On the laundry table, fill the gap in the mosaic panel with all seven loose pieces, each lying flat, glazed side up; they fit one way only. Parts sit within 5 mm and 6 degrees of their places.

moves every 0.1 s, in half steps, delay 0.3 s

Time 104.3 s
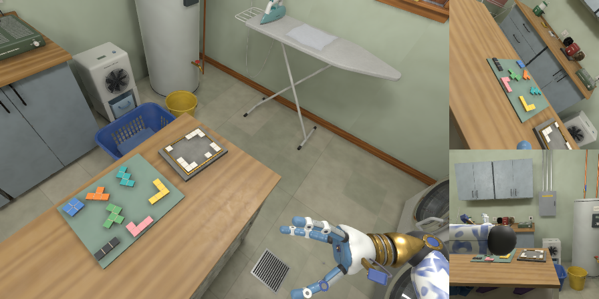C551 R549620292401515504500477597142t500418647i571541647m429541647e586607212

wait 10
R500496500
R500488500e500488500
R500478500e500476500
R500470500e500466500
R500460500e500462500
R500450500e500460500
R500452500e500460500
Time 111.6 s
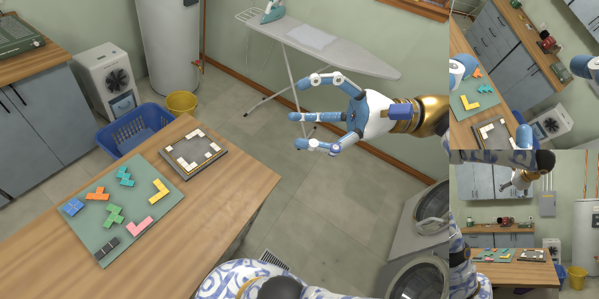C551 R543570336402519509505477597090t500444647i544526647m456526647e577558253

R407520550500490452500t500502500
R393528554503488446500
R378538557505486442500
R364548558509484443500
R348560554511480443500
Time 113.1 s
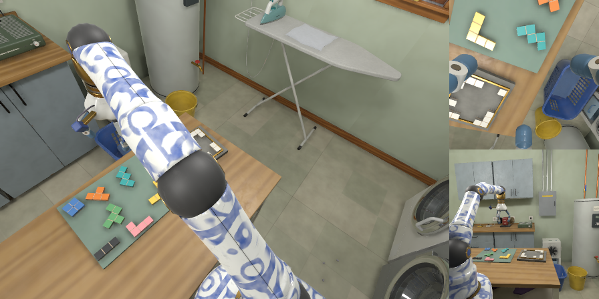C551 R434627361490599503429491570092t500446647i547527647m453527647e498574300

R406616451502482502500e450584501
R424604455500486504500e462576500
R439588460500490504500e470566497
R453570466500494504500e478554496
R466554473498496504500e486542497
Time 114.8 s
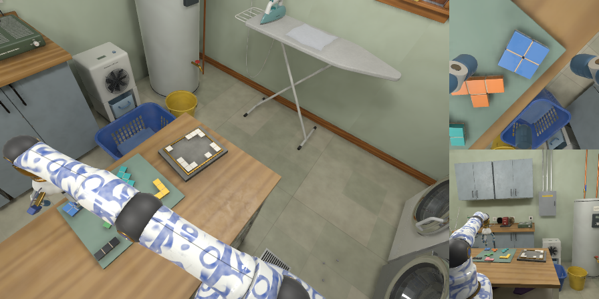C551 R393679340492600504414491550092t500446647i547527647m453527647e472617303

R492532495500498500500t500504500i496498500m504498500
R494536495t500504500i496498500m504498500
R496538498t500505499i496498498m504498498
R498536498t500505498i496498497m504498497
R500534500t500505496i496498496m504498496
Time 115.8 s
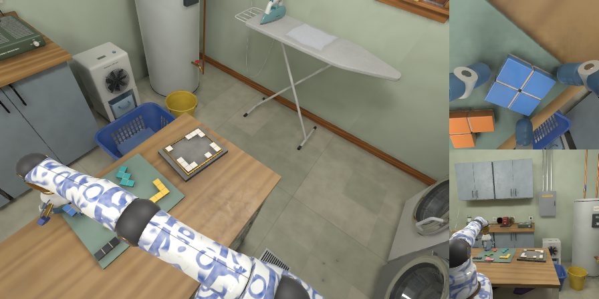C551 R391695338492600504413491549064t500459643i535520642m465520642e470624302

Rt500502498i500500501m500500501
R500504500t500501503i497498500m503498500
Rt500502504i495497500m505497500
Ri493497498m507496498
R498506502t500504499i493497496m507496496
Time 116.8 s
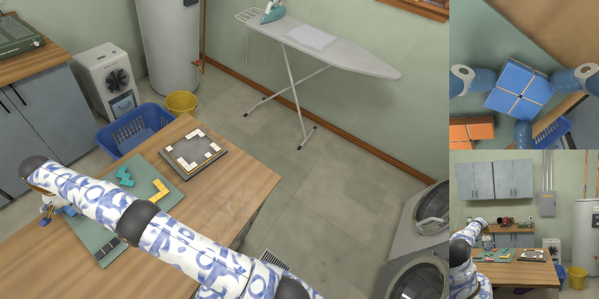C551 R391696338492600504413491549052t500465637i530516635m470516635e470625302

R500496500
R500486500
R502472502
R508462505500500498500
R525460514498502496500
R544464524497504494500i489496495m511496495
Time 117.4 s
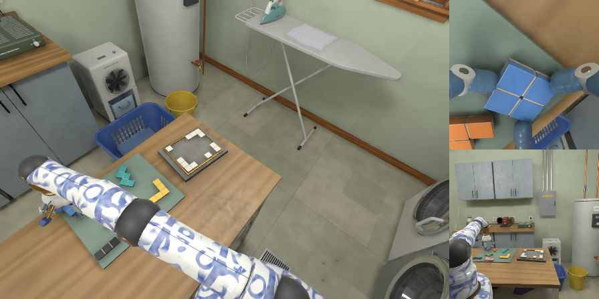C551 R391695338492600504413491549051t500467637i530516635m470516635e470624302

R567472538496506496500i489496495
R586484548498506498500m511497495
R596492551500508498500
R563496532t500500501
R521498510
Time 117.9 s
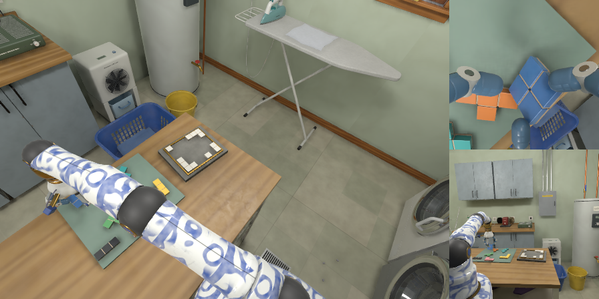C551 R400686344495600503415494552047t500471635i530514634m470513634e475610305

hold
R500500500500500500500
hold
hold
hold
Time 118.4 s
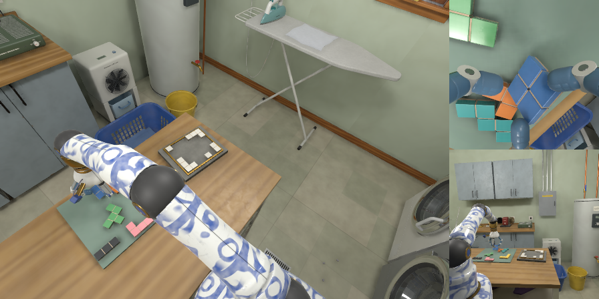C551 R413685351495600503416495555046t500471636i530513634m470513634e482598308

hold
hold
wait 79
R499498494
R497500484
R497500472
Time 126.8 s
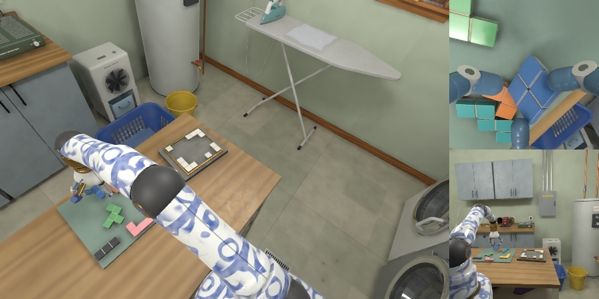C551 R414685351495600503416494555046t500471636i530513634m470513634e482598308

R496500461
R494500457
R492500455
R492504461
R493504471498500498500
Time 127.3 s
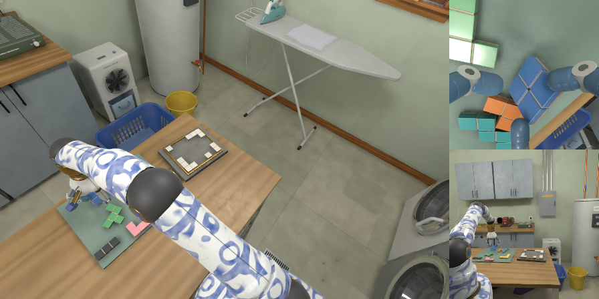C551 R413686344495600503416494555046t500471636i530513634m470513634e482595305

R489506485
R484508497498500498500
R482508504498500498500
R481508508498500498500
R481508510
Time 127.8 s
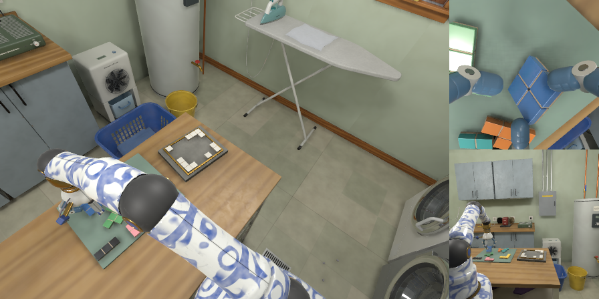C551 R410687336496600502416496555046t500471636i530513634m470513634e480594301

R481510512498500498500
R483512512
R485514511
R489514509500500498500
R491514507t500503498i487495495m513495495
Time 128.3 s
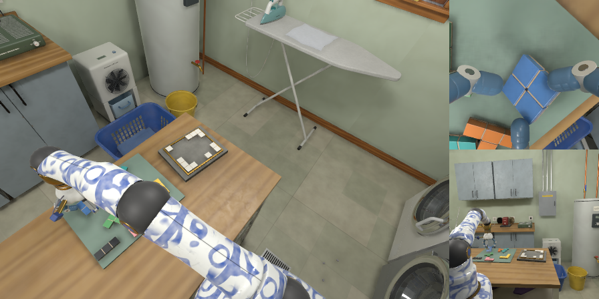C551 R405690339499600501416499555046t500471636i530513634m470513634e476605303

R491512505t500508493i491496497m509495497
R496508504t500508497i500500503m500500503
Rt500505499i500500504m500500504
R500502500t500502501i500500504m500500504
Rt500503500i497498501m503499501
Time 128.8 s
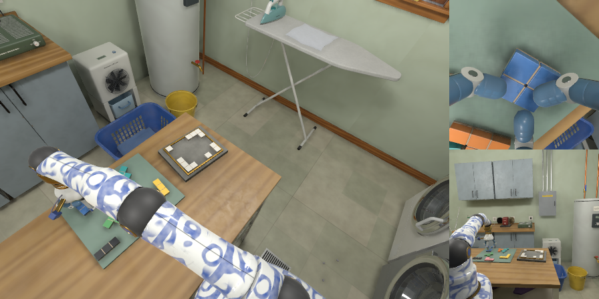C551 R402693341500600500416500555021t500477632i514508628m486508628e473614304

Rt500505500i496498500m504498500
Rt500505500i496498500m504498500
Rt500504500i496498500m504498500
Rt500504500i496498500m504498500
Rt500504500i496497500m504497500
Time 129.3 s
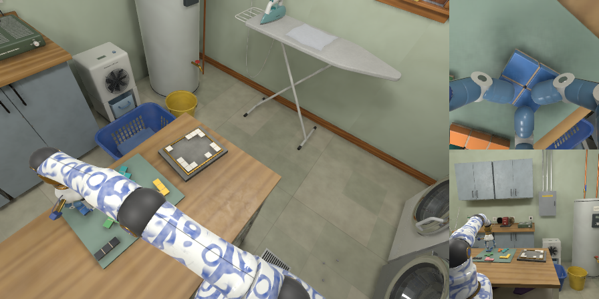C551 R402694341500600501416500555015t500483632i513508632m487508632e473615304

Rt500504500i496497500m504497500
R500496500t500494500i507504500m493504500
R500488500t500487501i513508500m487508500
R500482500t500482500i517510500m483510500
R500476498500500502500t500483503i517510505m483510505
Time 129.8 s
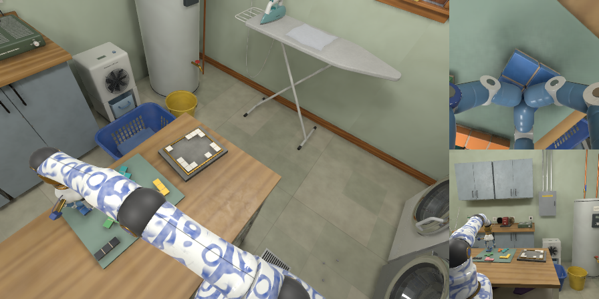C551 R402694341500600501416500555003t500489632i508504633m492504633e473615304

R498480498502502504500t500485508i517510511m483510511
R496490498502502504500t500484513i514508512m486508512
R496498496502502504500t500488510i512507509m488507509
R496498498504502504500
R498498498
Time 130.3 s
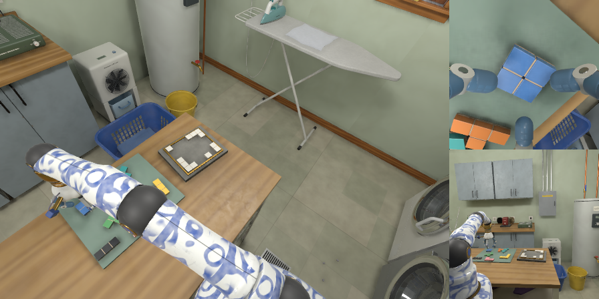C551 R401689340498600501417497556063t500461641i534520642m466520642e474611304

hold
Rt500498500
hold
hold
R500506500t500505497i496498498m504497498
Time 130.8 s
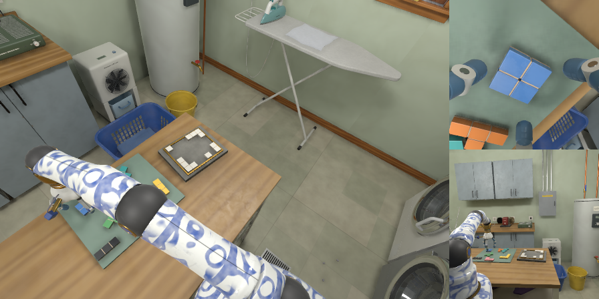C551 R401689340496600503417495556078t500453647i541524647m459524647e474608303

R500512500
R500520500t500505497i496498498m504498498
R502526500t500505494i495497494m505497494
R502524500t500505494i495497494m505497494
R500516500t500505494i496497494m504498494
R500512500t500504496i496498494m504498494
R500508500i496498494m504498494
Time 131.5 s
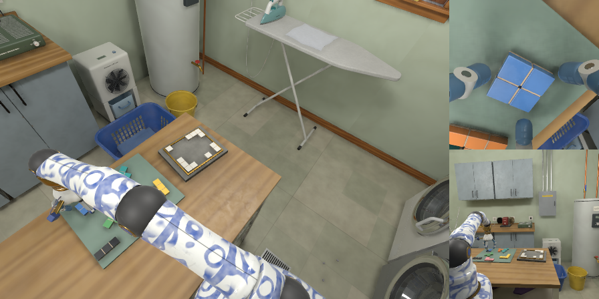C551 R401693340496600503417495556066t500460642i536521644m464520643e474610303

R500506500t500501499i496498495m500500501
R500504500t500500504i498499501m503499501
R500504500t500501503i496498501m505497500
Rt500503502m508496497
Rt500505497i493496497m509495495
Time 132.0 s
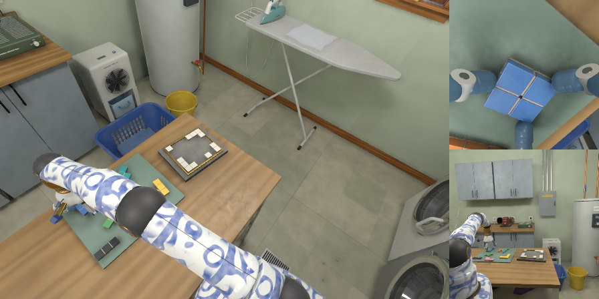C551 R401696340496600503417495556054t500465636i530517634m469517635e474612303

Rt500505497m509496495
Rt500505497
Rt500506498i492496497m509496496
Rt500507498i491496497m510496496
hold
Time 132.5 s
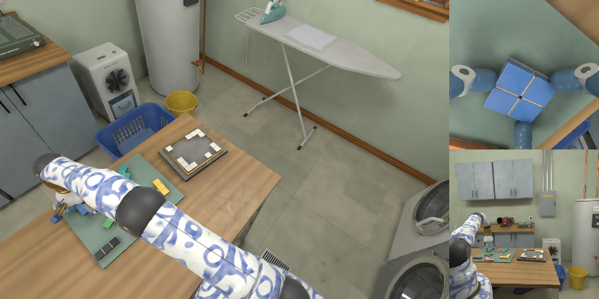C551 R401697340496600503417495556052t500466638i530516635m470516635e474612303

hold
Rt500505498i492497498m509496497
R500504500498500498500t500504498i494498498m508497497
R500504500496500496500i495498499m507498498
R500506500497500494500t500503499m506498498
R500506500497500494500t500502499
R500506500i496499499m505498498
R500506500498500496500
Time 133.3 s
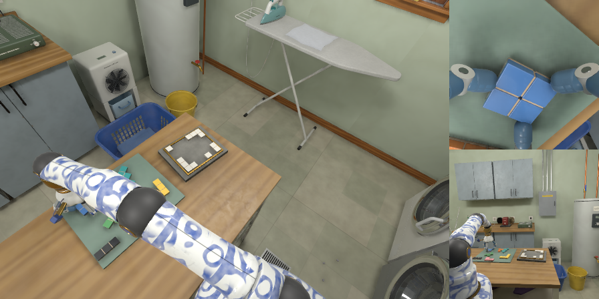C551 R401697340497600501417496556052t500466637i530516634m470516635e473614304

Rt500502499m505499499
hold
Ri496500500
Rt500503499i495499500m506498499
Rt500506498i492498499m509497498
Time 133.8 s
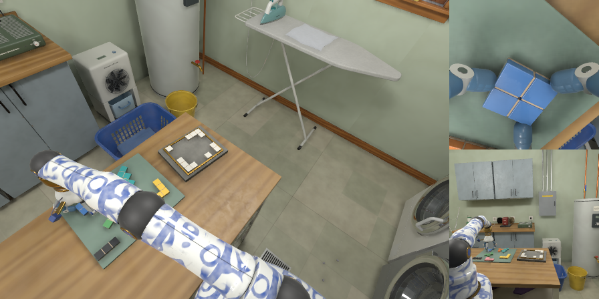C551 R400697340500600500417500556053t500465637i530516634m469516634e472619305

Rt500508497i490497498m511496497
hold
R500504500
hold
R500502500
R500494500
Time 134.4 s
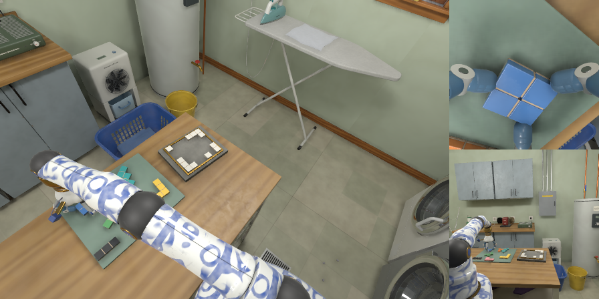C551 R400697340500600500417500556052t500466637i530516634m470516635e472619305

R500486500
R502474500
R504462500
R514458505
R525464514500502500500
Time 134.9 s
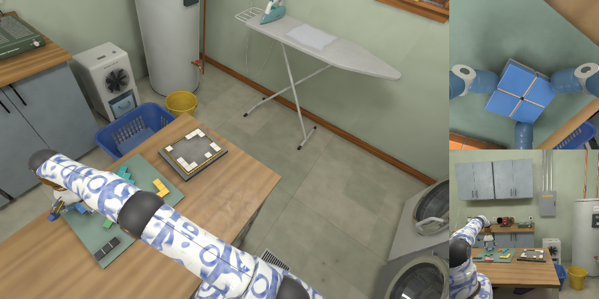C551 R400695340500600500417500556051t500468636i530516635m470517635e472619305

R546472528
R569482541500504500500
R586490550500506500500i489497496
R595496555500506500500
R599498557500506498500
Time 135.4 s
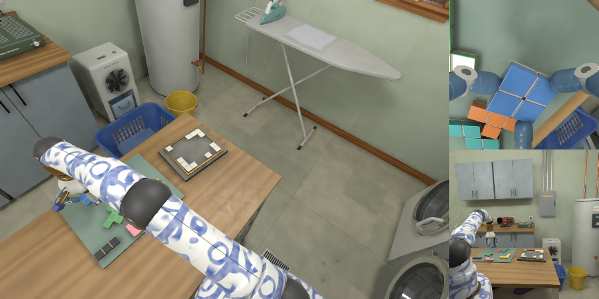C551 R408686345500600500418500557050t500469636i530516635m470516635e476607306

R599498559498508498500m511497496
R599498559498508500500
R599500559500506500500
R599498557500506498500i488496496
R599498557500506498500
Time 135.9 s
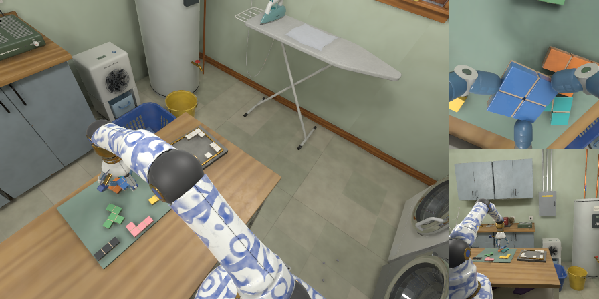C551 R435685361500600500422500563050t500469636i530517636m470516635e490591312

R599498559500506500500
R599500559500506500500
R599502557500506498500m512497496
R599504557498508498500t500503499
R593506555498508500500i488497496
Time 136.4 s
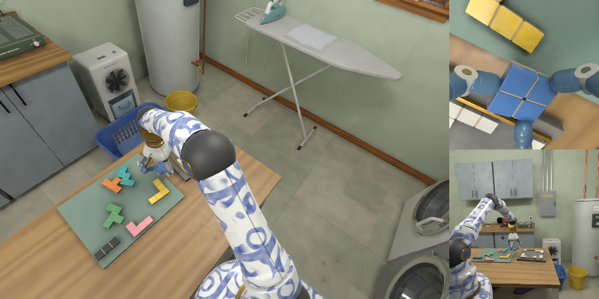C551 R463685378499600500426500567050t500469636i530517636m470516635e504584319

R582508550500506500500
R563506538
R544508524502502500500i488497495
R523508512
R508504505
